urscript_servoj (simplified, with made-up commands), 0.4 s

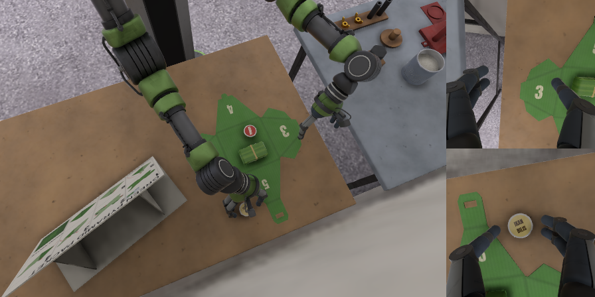R joints 4 28 56 39 -59 85, 729 -217 799, 35 -13 -93, -34 -94 0, 67, tips 0 -43 146, 12 41 146, -12 42 146. L joints -3 29 66 42 -91 74, 681 111 862, 25 -7 -96, -26 -97 0, 104, tips 0 61 145, 12 -60 146, -12 -60 147. Torso joints 653. Base. Camera 733 -329 1655, -22 19 -96, 61 79 2
right: servoj([0.0632, 0.4869, 0.9816, 0.6831, -1.0220, 1.4772])
right: rq_move(119)
right: set_thumb([0.000, -0.043, 0.146])
right: set_index([0.012, 0.041, 0.146])
right: set_middle([-0.012, 0.042, 0.146])
left: servoj([-0.0474, 0.5073, 1.1588, 0.7331, -1.5810, 1.2950])
left: rq_move(44)
left: set_thumb([0.000, 0.061, 0.145])
left: set_index([0.012, -0.060, 0.146])
left: set_middle([-0.012, -0.060, 0.147])
set_torso([0.653])
set_base([0.000, 0.000, 0.0000])

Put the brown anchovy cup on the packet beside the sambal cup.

right: servoj([0.0645, 0.5202, 0.8687, 0.7177, -0.9608, 1.4127])
right: rq_move(148)
right: set_thumb([0.000, -0.035, 0.146])
right: set_index([0.012, 0.033, 0.146])
right: set_middle([-0.012, 0.034, 0.146])
left: rq_move(43)
left: set_thumb([0.000, 0.062, 0.145])
